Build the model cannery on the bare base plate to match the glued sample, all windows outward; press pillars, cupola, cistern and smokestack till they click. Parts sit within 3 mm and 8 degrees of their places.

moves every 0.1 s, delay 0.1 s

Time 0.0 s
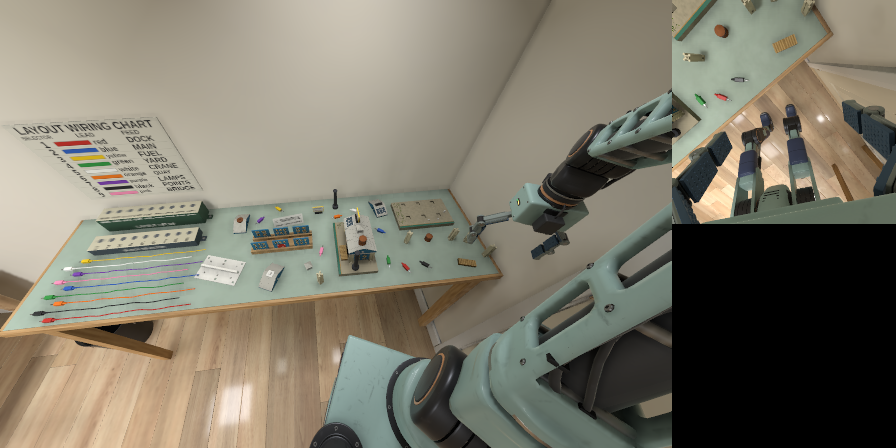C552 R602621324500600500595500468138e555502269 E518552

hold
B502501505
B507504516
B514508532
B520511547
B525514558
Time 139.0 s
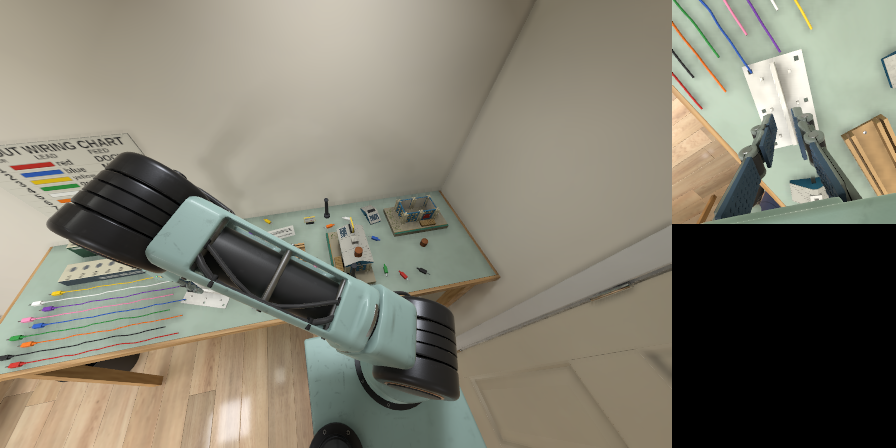C552 R391666323501600500514500599024e450541287 E489552

hold
hold
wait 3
R499500501
Re498501497
hold
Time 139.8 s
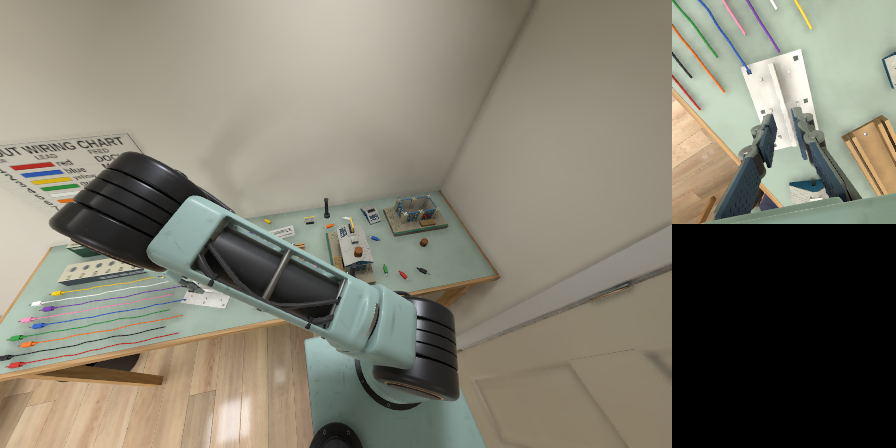C552 R391667324500600500514500599024e450542287 E489552

hold
hold
R500508500
R500515500500499500500
R500519501
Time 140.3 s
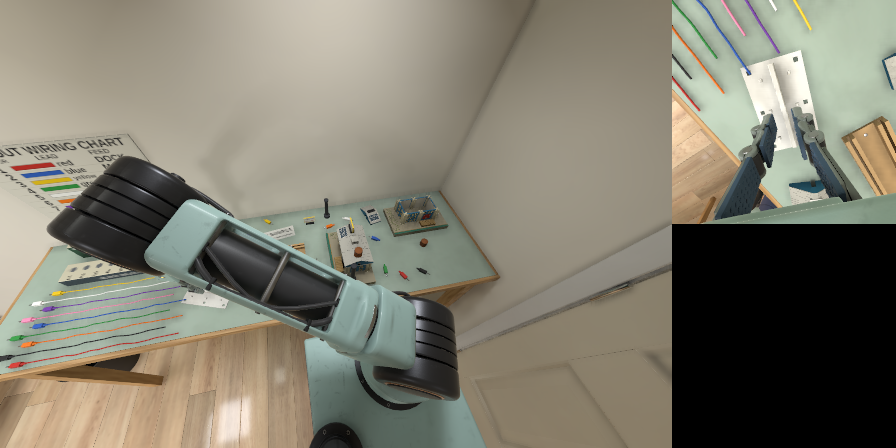C552 R391668324500600500514500599024e449543286 E489552

R500519501
R500516499
R499511499
R499505500
hold
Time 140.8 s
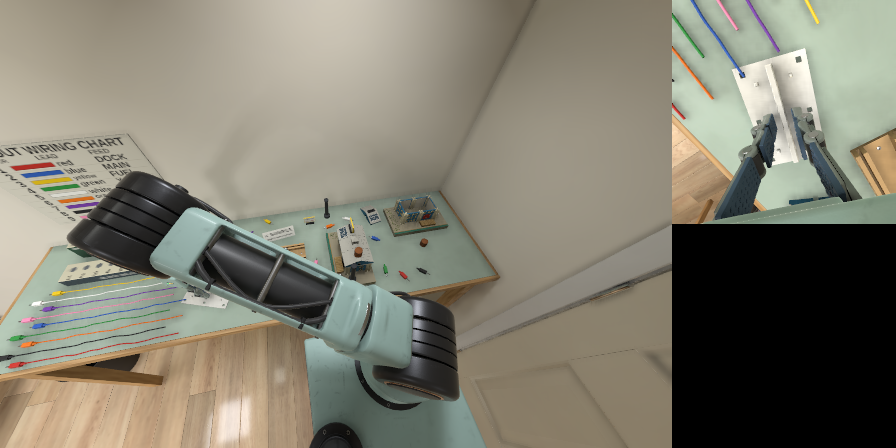C552 R391677324500600500513500599024e446548288 E489552

hold
R501501500500500500490
R501501500500500500490
R500501500500500500490
R499500501500500500483
hold
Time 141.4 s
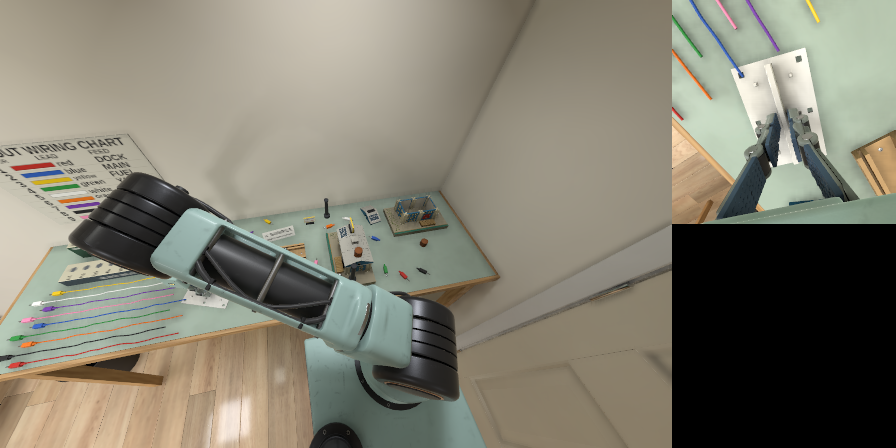C552 R391678324500600500513500599014e446548288 E489552

hold
hold
hold
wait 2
R501488500
R501475500
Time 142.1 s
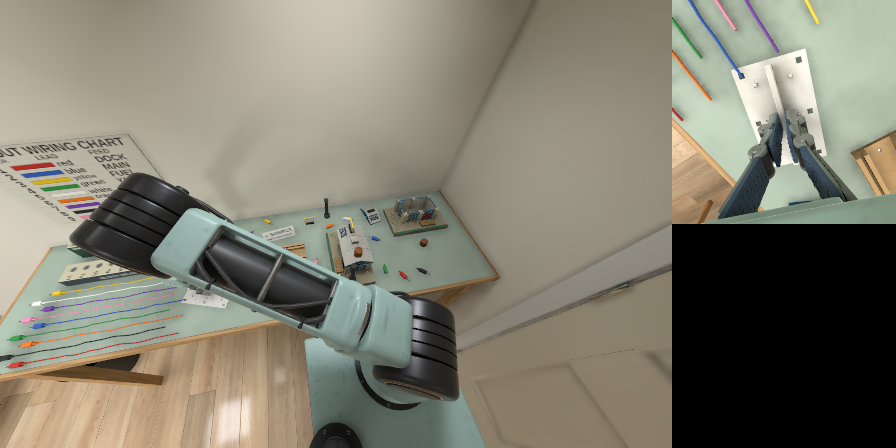C552 R391677324500600500513500599007e446549288 E489552

R504461501
R509451503
R520448508500499500500
R531451514e529464498
R542462519499498499500e531467501
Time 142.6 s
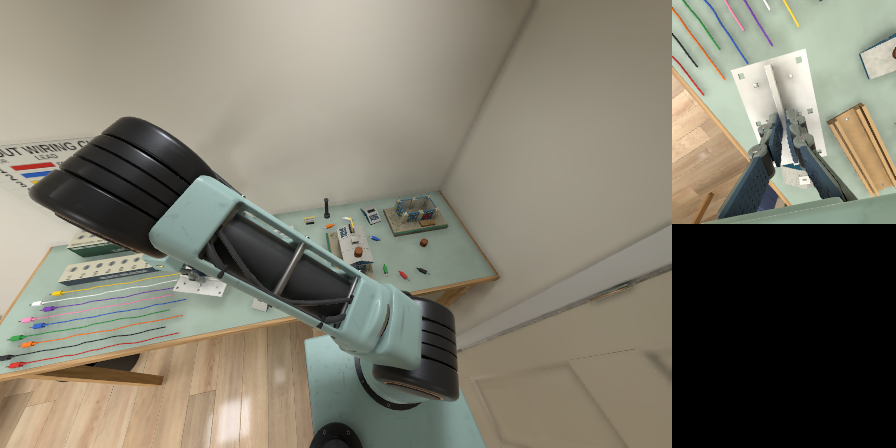C552 R398653327499600501512499599007e455533286 E489552

R551473523499498499500e532471505
R555485524499498499500
R558491526500497499500
R557495526500497499500
R557496525500497499500
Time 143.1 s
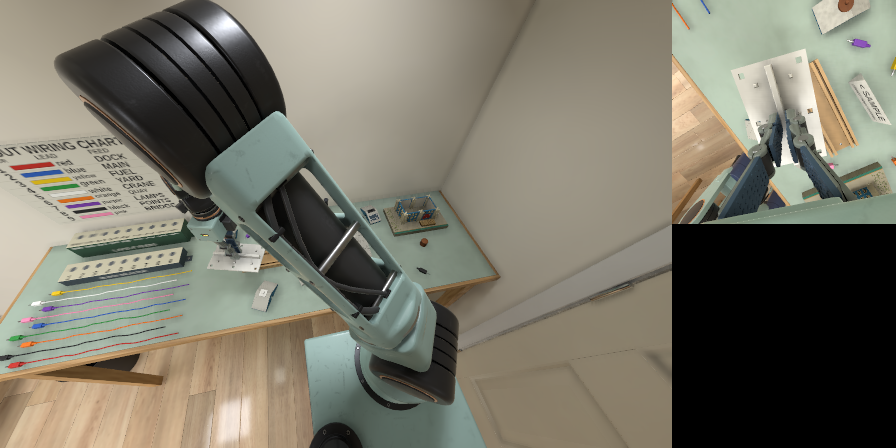C552 R427642339499600500508500600007e473517289 E489552

R557496525500497499500
R558495526500497499500
R558495526500497499500e523491508
R558495525500497499500e522492507
R557495525500497499500e522494509
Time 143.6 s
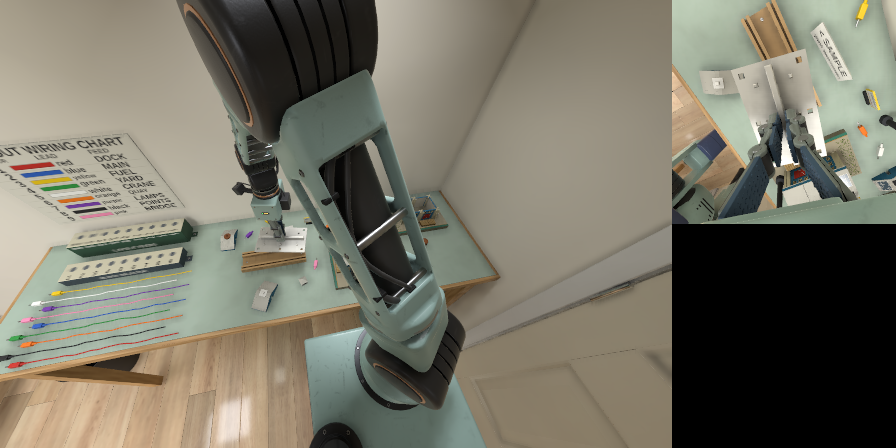C552 R459640352499600499502501600007e488510295 E489552

R557495526500497500500e521496510
R558496525500497500500
R557496525501497499500
R558495526501497499500
R557495526500497499500
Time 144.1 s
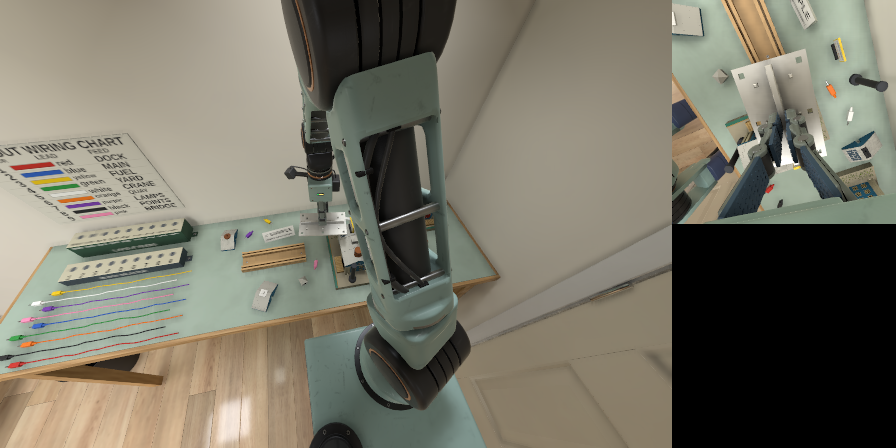C552 R491637366499600500496500600007e501508300 E489552

R558495526500497499500
R558496526500497500500
R558496525500497500500
R559496526501498499500e516508519
R558495525501498499500e516509519
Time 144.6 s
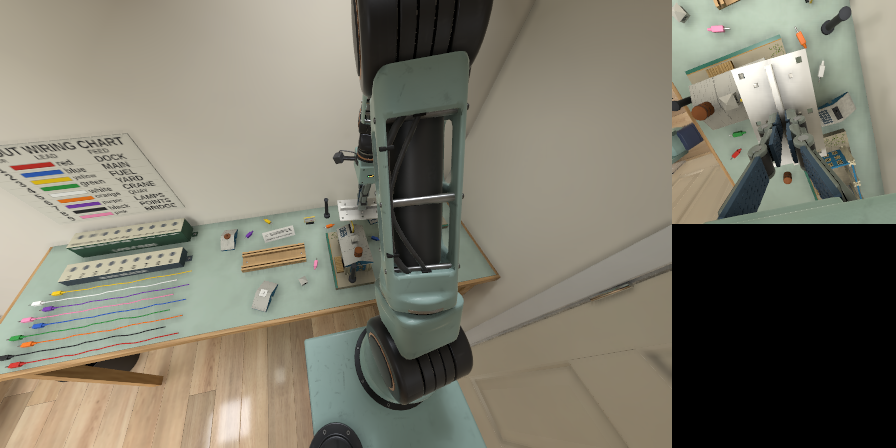C552 R523635379499600499490501600007e512510310 E489552

R558495525501497499500e519511521
R558495526501497500500
R557496526500497500500
R557498525500497499500
R557502525501498499500
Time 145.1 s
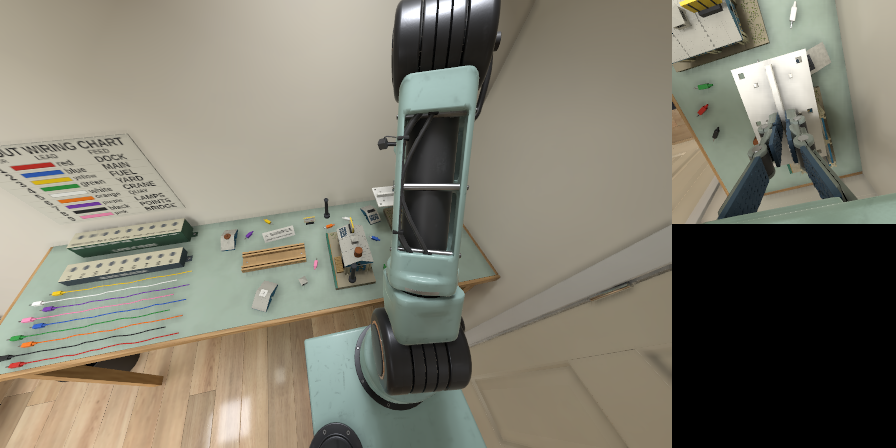C552 R555632393499600498485502599007e524518322 E489552

R554514524501498499500
R548526521e525532526
R536538516e520532524
R521542510e514527518
R509535504e507518512
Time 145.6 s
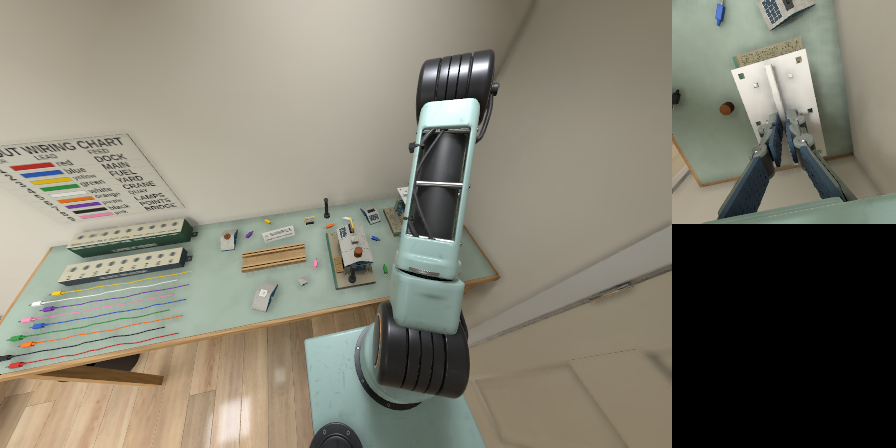C552 R580645403499600498482502598007e538534336 E489552

R501525501e502511507
R498513500501500500500e500505503
hold
hold
hold
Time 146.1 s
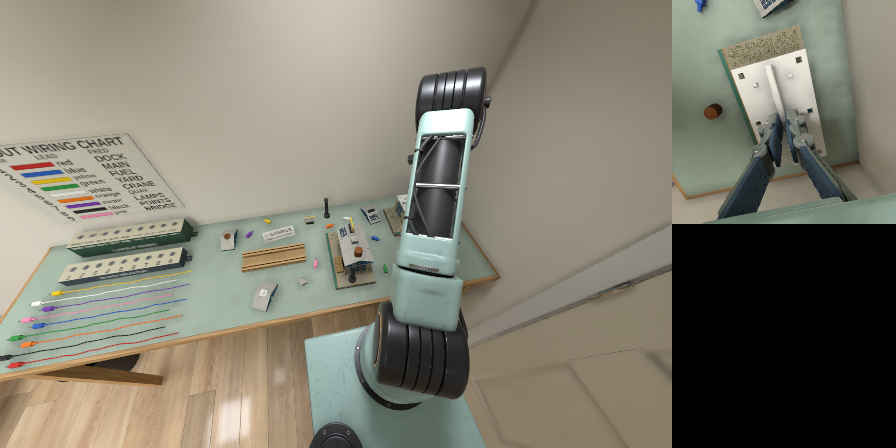C552 R582654403500600499482501598007e541540340 E489552

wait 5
R500503500
R500507501500500499500
R500507501
R500505500
R500504499
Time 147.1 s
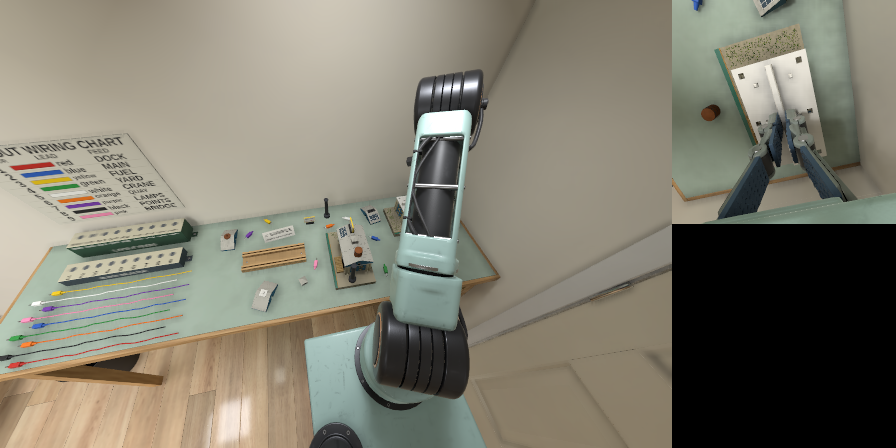C552 R581656404501600499482501598007e541541340 E489552

R500505500
hold
hold
hold
hold
R500500500500500500515
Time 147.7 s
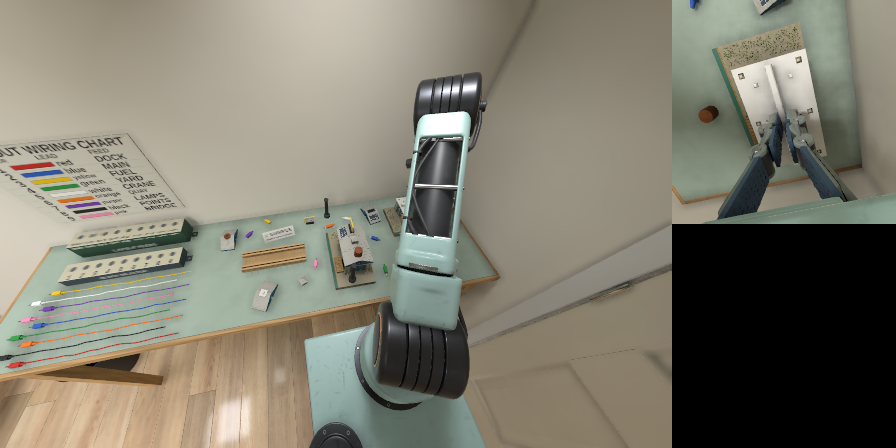C552 R581658404501600499482501598007e541542341 E489552

R500500500500500500510
hold
hold
R500494499
R500483499
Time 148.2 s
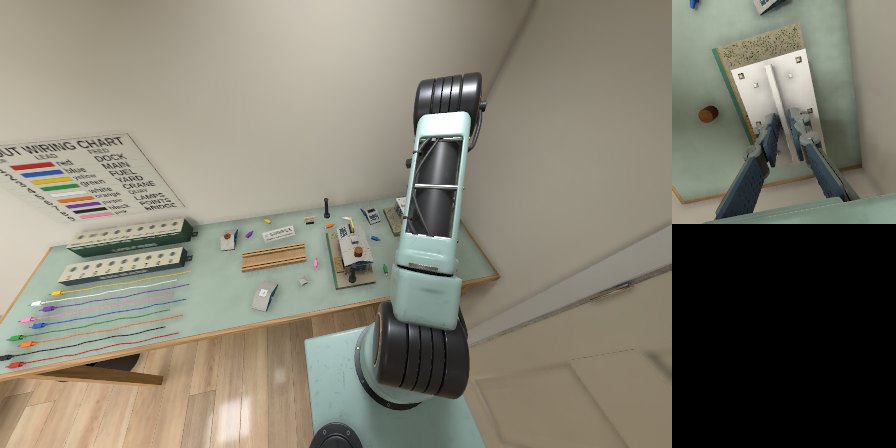C552 R581658404501600499482501598017e541542341 E489552

R495471497500499500527
R487462491
R475462483500499500500
R461471473500497500500
R451483467499496500500e470465470
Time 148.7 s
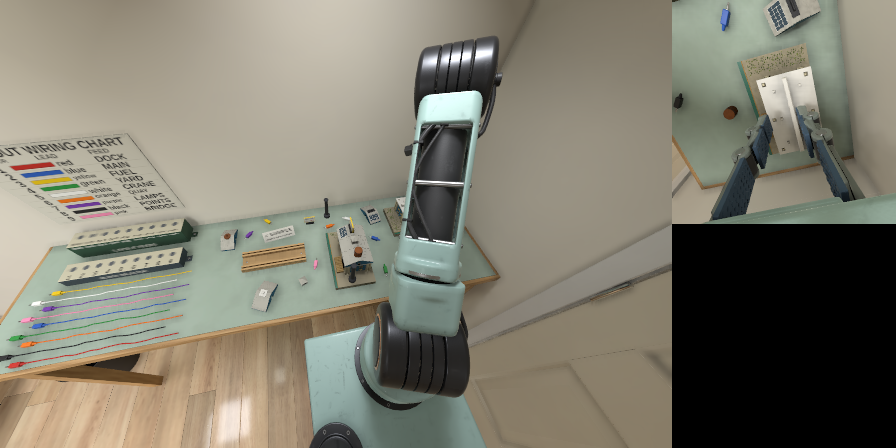C552 R573641398501600500480500598042e536530333 E489552

R447492464499496500500e471471471
R446498463499495500500e475474470
R447501463499494501500e479478471
R446501464499494501500
R447501464499495500500
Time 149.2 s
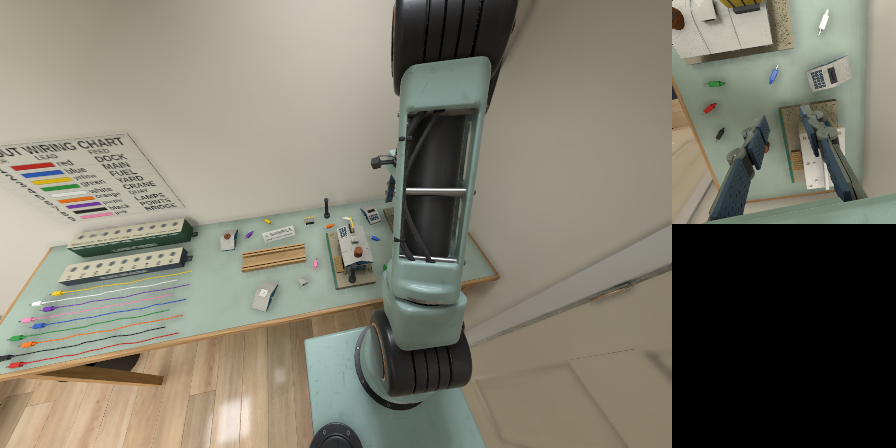C552 R544638379501600500471500596044e522513316 E489552

R447501464499495500500
R447501464499494501500
R447501464499494501500
R446501463499495501500
R446501463499495501500
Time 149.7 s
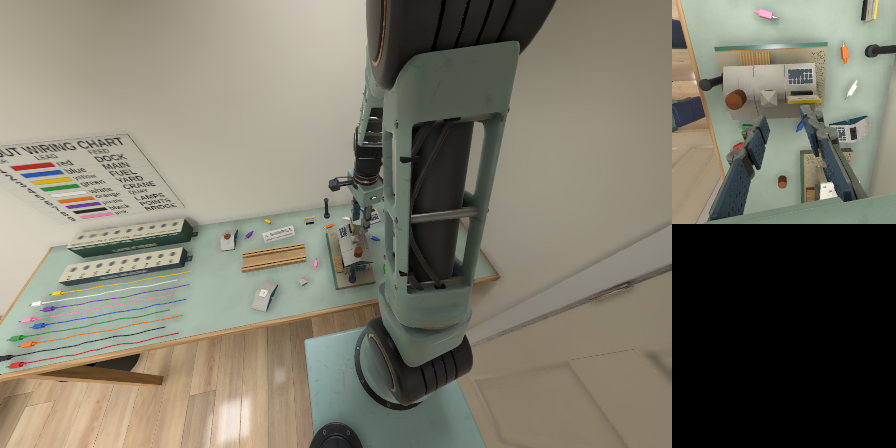C552 R514639360501600501461500592044e514505300 E489552

R447501464499494500500
R446502464499494500500
R448505464499495501500
R449513465500495501500
R453526468500495501500e472508503
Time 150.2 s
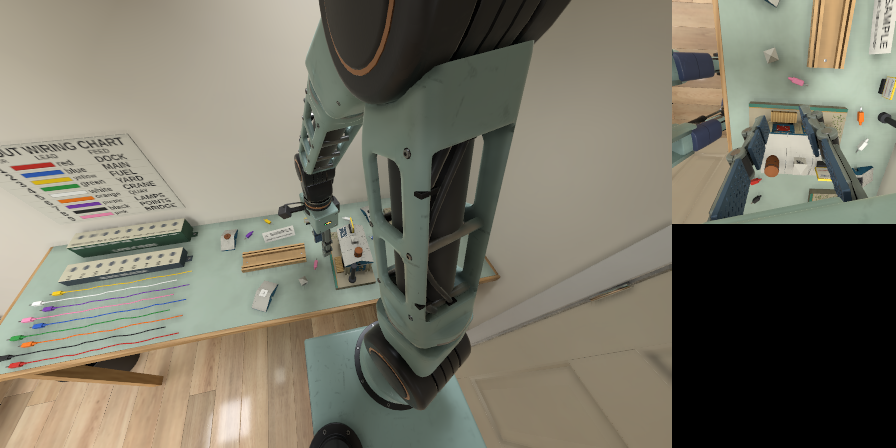C552 R485641340501600500452500588044e508502290 E489552

R462537474499496501500
R475545483
R488541492
R496532498
R499519501
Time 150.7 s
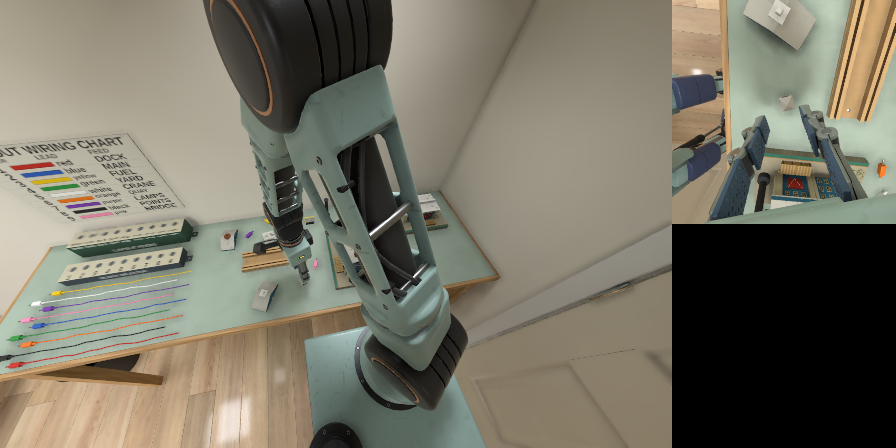C552 R470661330501600500448501585044e491510297 E489552

R500507500
hold
hold
hold
R500510502
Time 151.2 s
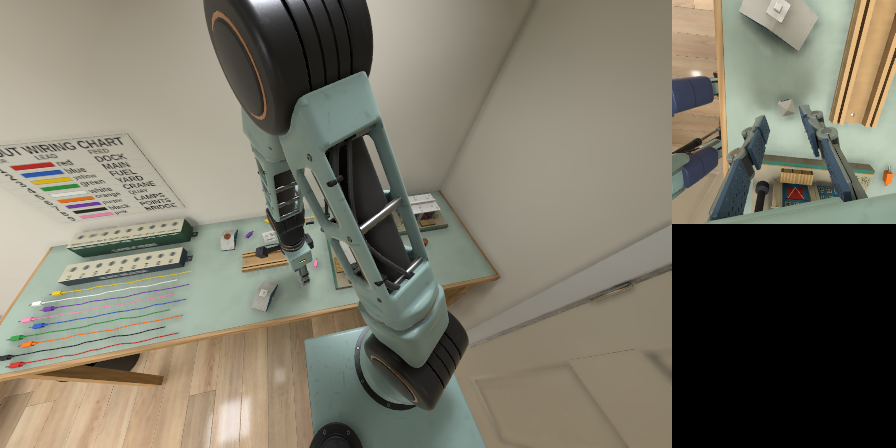C552 R470664330500600500448500585044e489513301 E489552

R500520503
R500525503
R500524502
R500519501
R500514500
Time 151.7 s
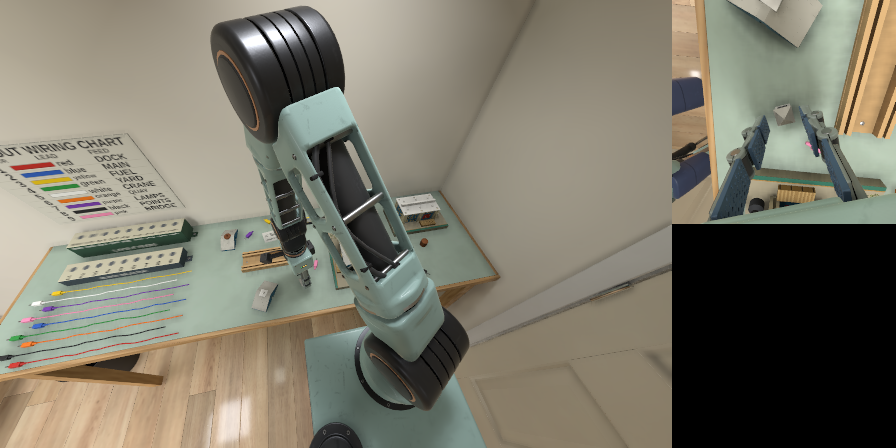C552 R470675331500600500448500586044e484520309 E489552

R500507500
hold
hold
R500500500500500500460
R500500500500500500460
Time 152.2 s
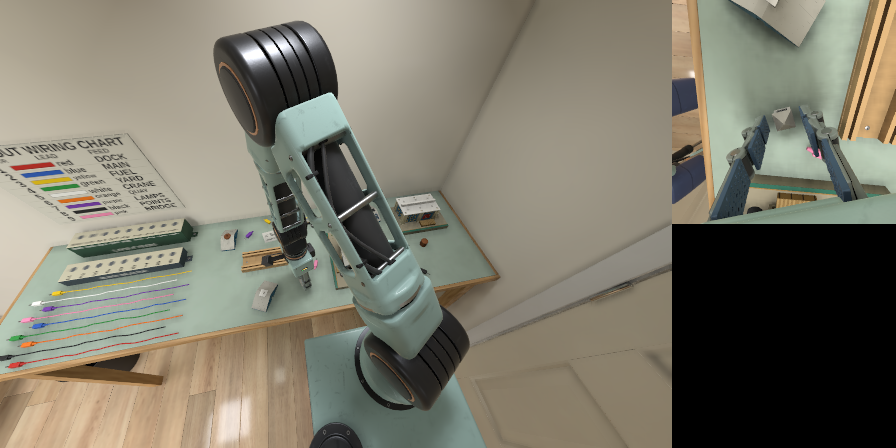C552 R470677331500600500448500585044e483522312 E489552

R500500500500500500460
R501500500500500500464
hold
R500500500
hold
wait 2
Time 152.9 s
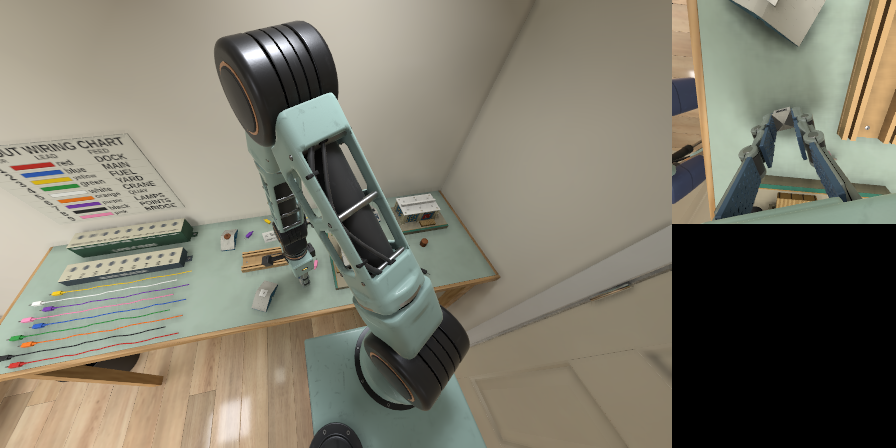C552 R470677331500600500448500585023e483522312 E489552

R500491500
R498481499500502500500
R491473496500509500500
R482471492500517500500
R472477488500524500500
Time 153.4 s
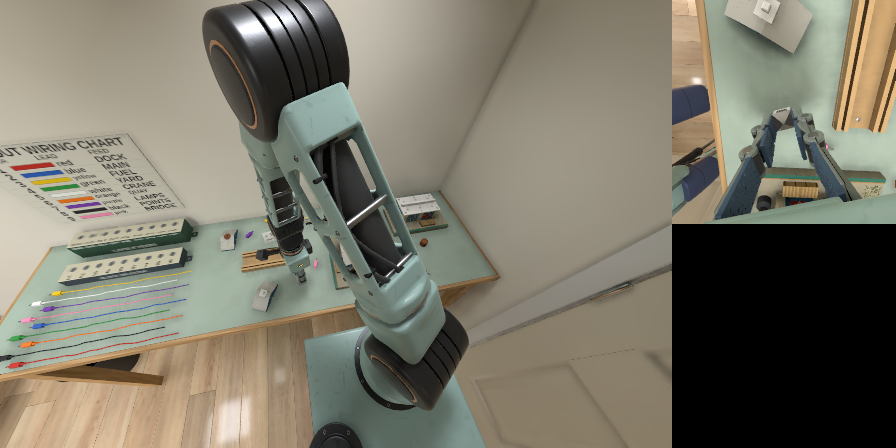C552 R467668330500600500457500590023e485517306 E489552

R465486484500529500500e479497466
R460492483499532499500e474503467
R459497482499531500500e475507472
R462500483500527500500e478508476
R468502486500520500500e481508482
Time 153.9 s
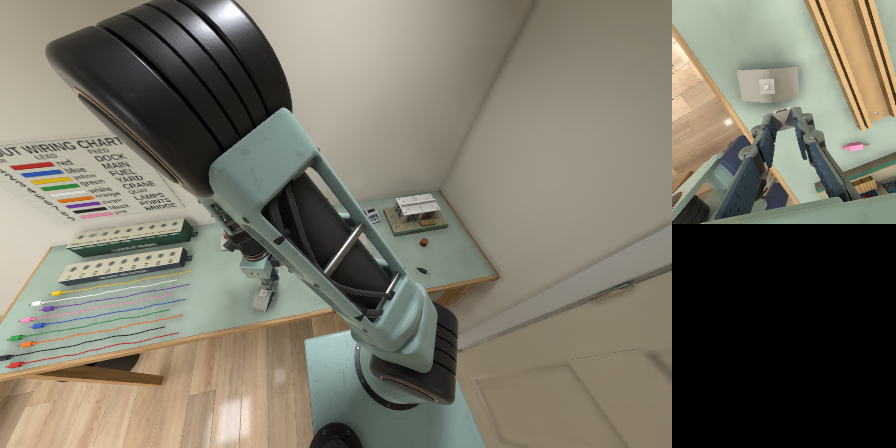C552 R447662322500600500510500599023e475516288 E489552

R478506491500512501500
R489510495500505501500
R497507498
R499502500
hold
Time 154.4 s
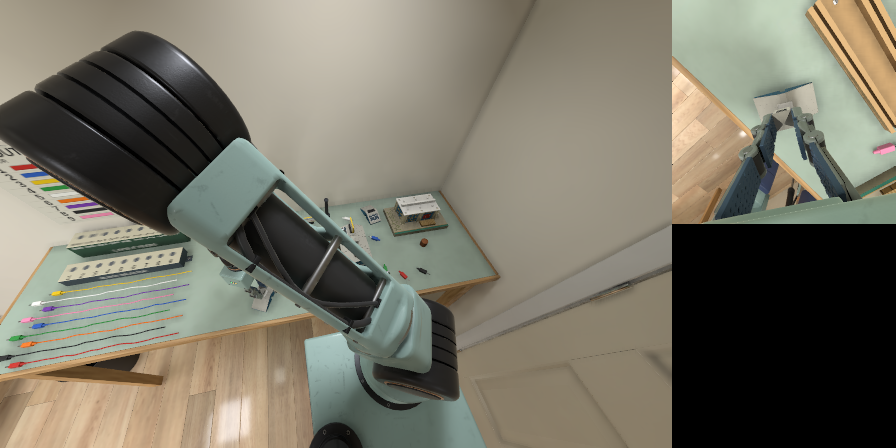C552 R439666318500600500526500597023e467520283 E489552

hold
R500503503
R500506505
R500507503
R500506501
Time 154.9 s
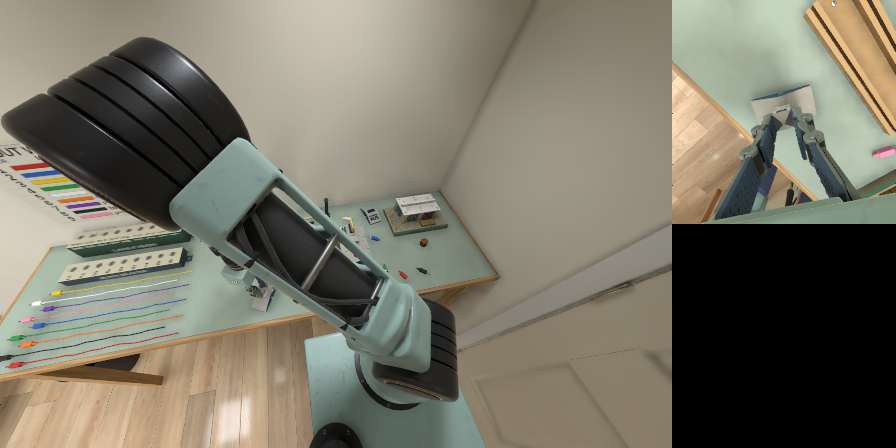C552 R439667320500600500526500597023e467521285 E489552

R500506500
R500507500
R500507500
R500506500
R500506500
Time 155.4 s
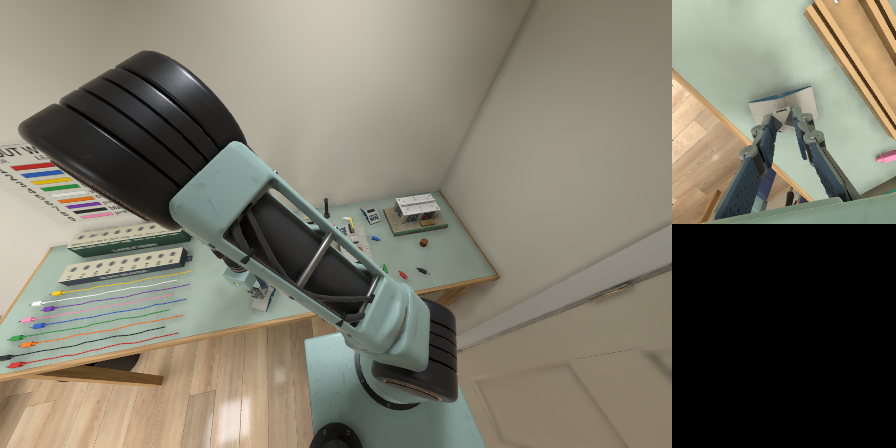C552 R439670320500600500526500597023e465523287 E489552

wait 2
R500506500500500500540
R500506500500500500540
R500506500500500500540
R500501500500500500540
R501499500500500500540
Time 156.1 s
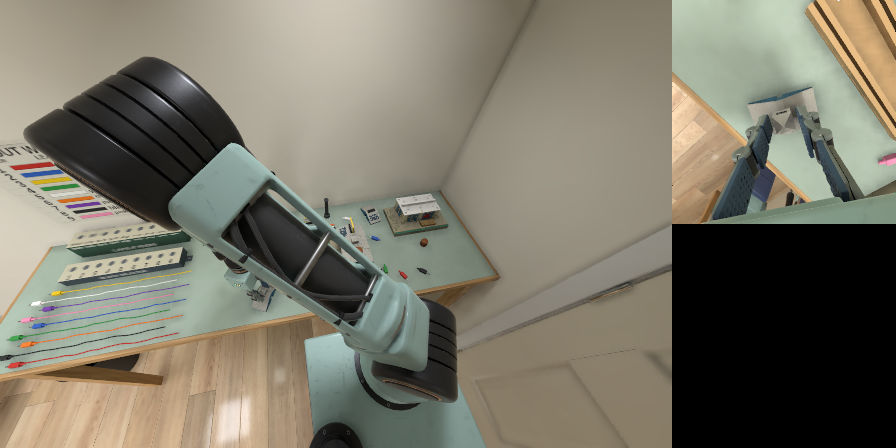C552 R439672320500600500526500597042e464524287 E489552

R500499500500500500540
R500500500500500500540
R500500500500500500528
hold
hold
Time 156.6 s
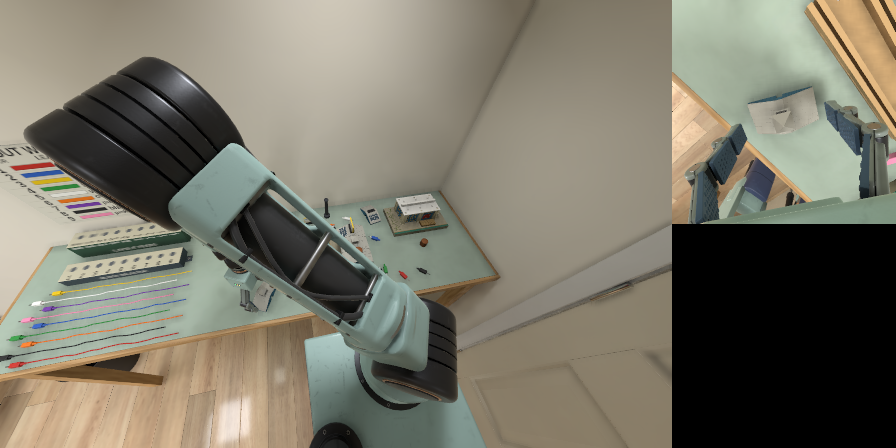C552 R439672320500600500526500597111e464524287 E489552

R500504500
R500510500
R499515500
R499516500
R500515500
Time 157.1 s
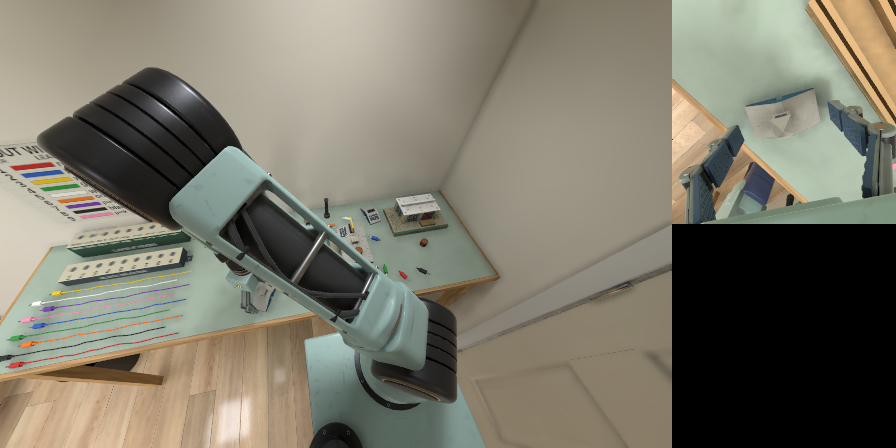C552 R439675320500600500526500597112e462526289 E489552

R500511501
R500507500
hold
R500501500
hold
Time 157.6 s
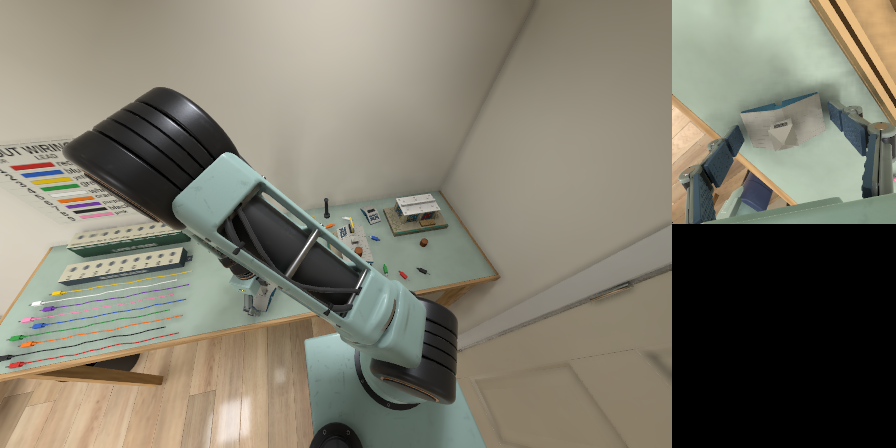C552 R439681320500600500526500597112e460530292 E489552

R500500500500500500460
R500500500500500500460
R500500500500500500460
R500500500500500500460
R500500500500500500490
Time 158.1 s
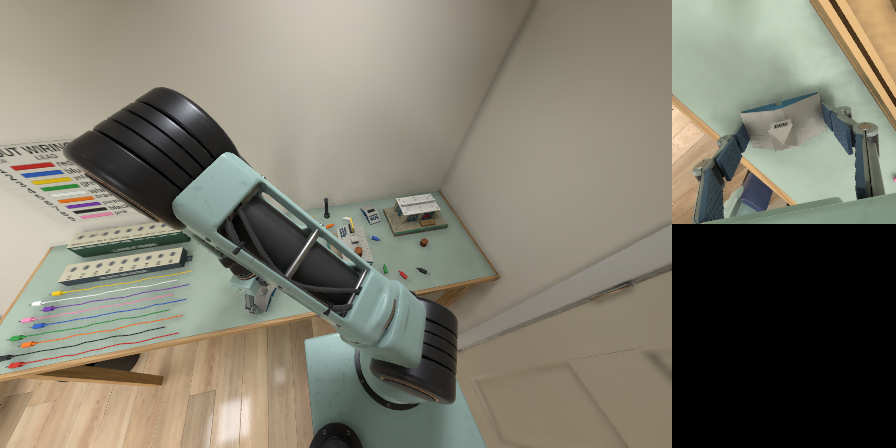C552 R439681320500600500526500597095e460530292 E489552

R500500500500500500490
R500500500500500500490
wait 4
R500488500
R501475501
R504460502
R508451504500499500500
R516447509500498500500e534468481
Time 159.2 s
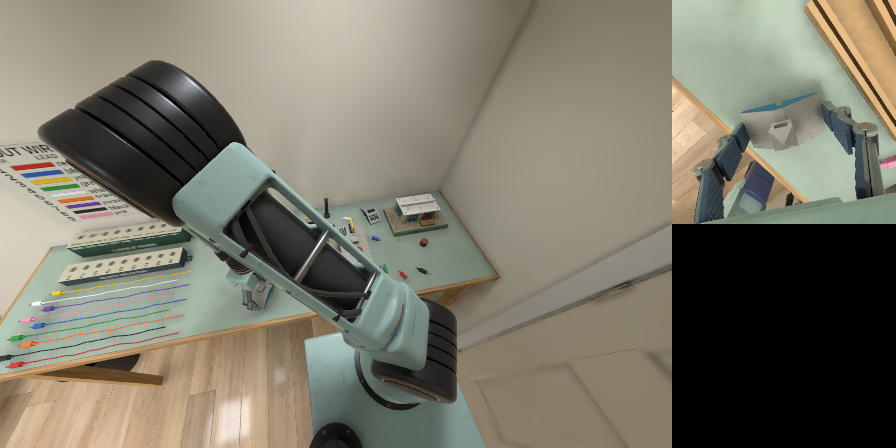C552 R439670320500600500526500597095e466523287 E489552

R526448515499497499500
R536456522499496499500
R545469528500496499500
R551482531500496499500
R554490533500495499500
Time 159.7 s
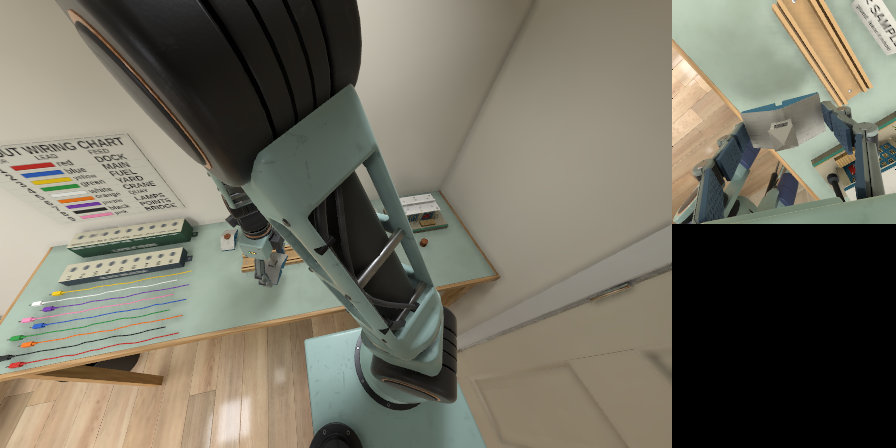C552 R455646330499600500520500598095e487508283 E489552

R555494534500495499500
R555495534501495499500e516498513
R554495533501495499500e513500514
R555495533500495499500e513501516
R556495534500495499500
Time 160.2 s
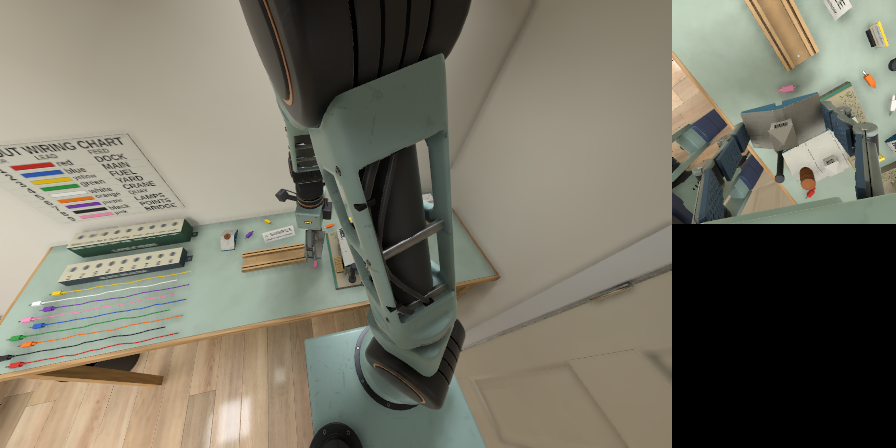C552 R485641347499600500511500599095e498505291 E489552

R554495534501495499500
R553495533501495499500
R554495533501495499500
R554495533501495499500
R553495533501495499500
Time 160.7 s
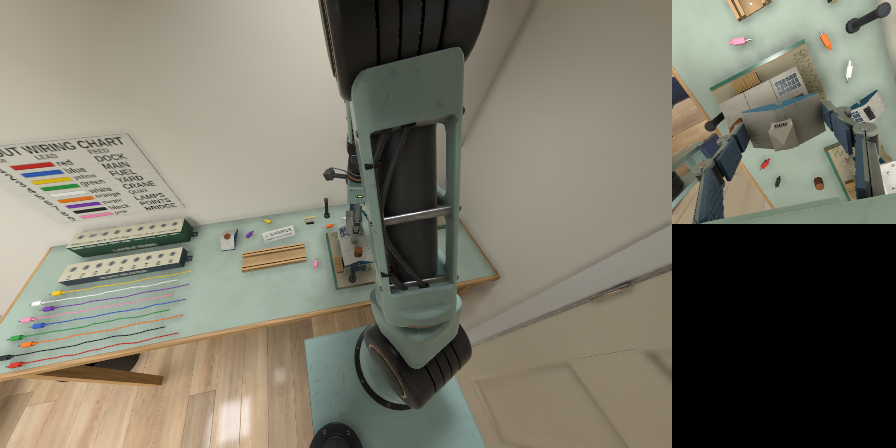C552 R516639365500600499501501600095e507507302 E489552

R554495534501495499500e513512527
R555495534501495499500
R554495533500495499500
R555495533501495499500
R555496534501495500500
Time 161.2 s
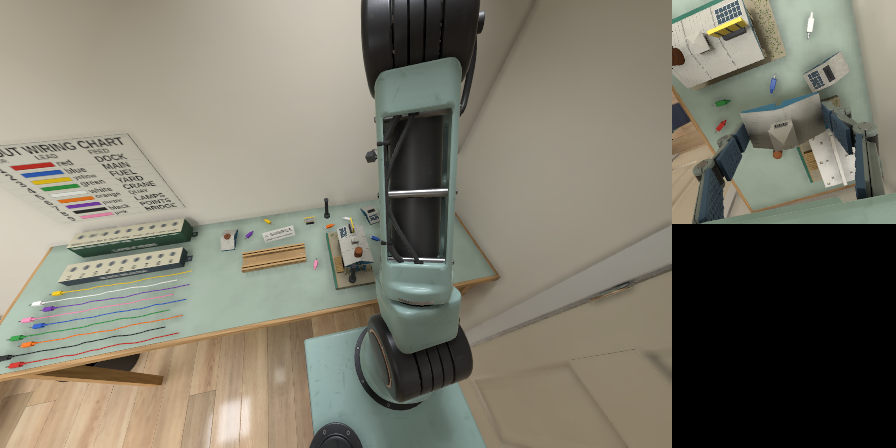C552 R546636383500600499491501600095e516515318 E489552

R554499533501496500500e526525529
R552509532501497500500e526530530
R549519530501497499500
R537532523
R523539515502499499500
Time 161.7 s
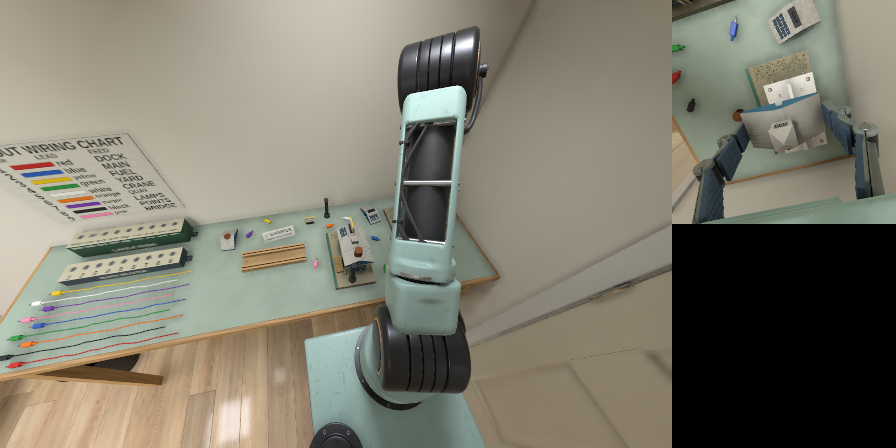C552 R575639400500600498483502599095e532530334 E489552

R510534507
R503524502
R499513500
hold
hold
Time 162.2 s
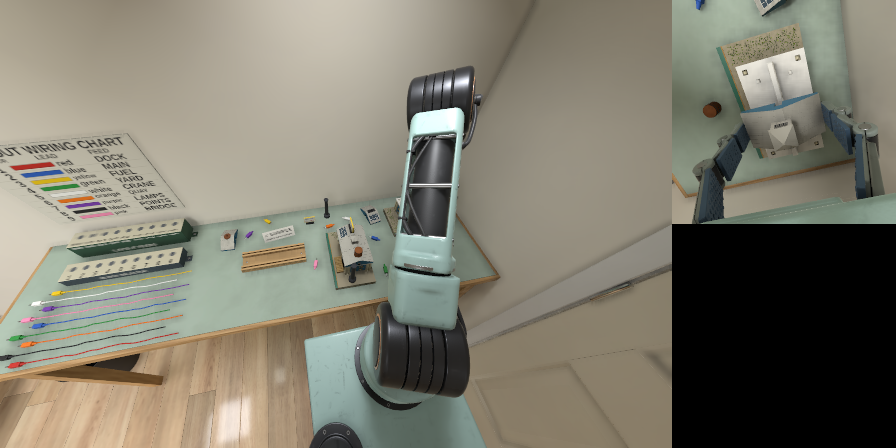C552 R582654403501600500482500598095e538540341 E489552

hold
R499503501499500500500
R499506501
R499506501499500500500
R500505500
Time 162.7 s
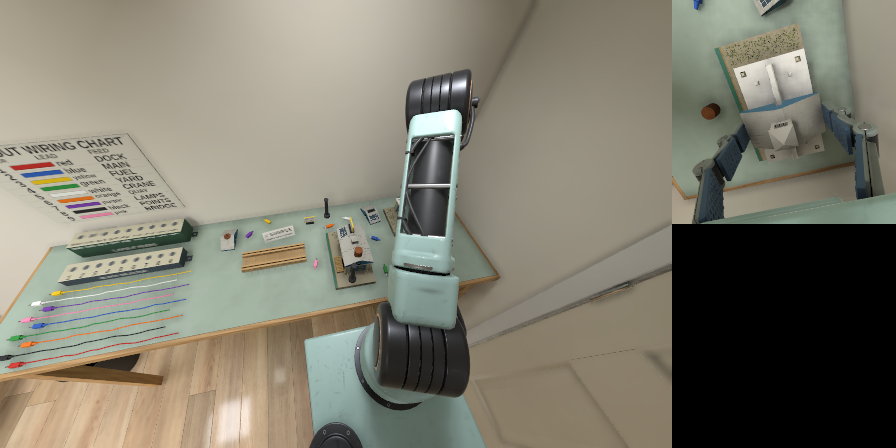C552 R582656404501600499482501598095e538541341 E489552

R500506499
R500507499
R500508500
R500507500
R500504500
